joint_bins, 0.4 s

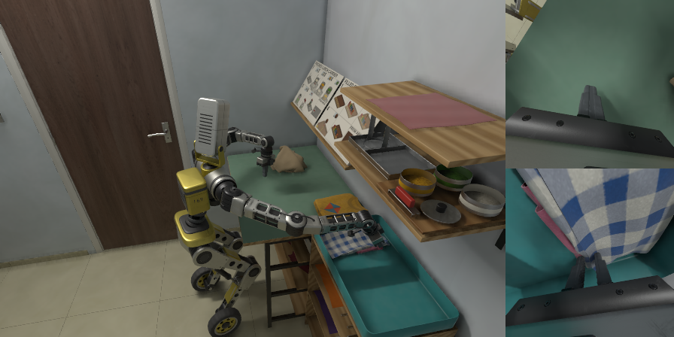R joints 74 53 -65 37 81 -59 -2, 611 -574 808, 51 -7 -85, 29 95 10, 19. L joints 91 34 -82 107 101 -98 4, 383 94 878, -13 -5 -99, 93 33 -14, 0. Torso joints 284. Base. Camera -280 -1189 1826, 35 77 -53, 90 -44 -5

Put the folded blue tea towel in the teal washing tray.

138 127 129 126 124 118 128 65 128 128 128 128 128 128 128 0 128 128 128 128
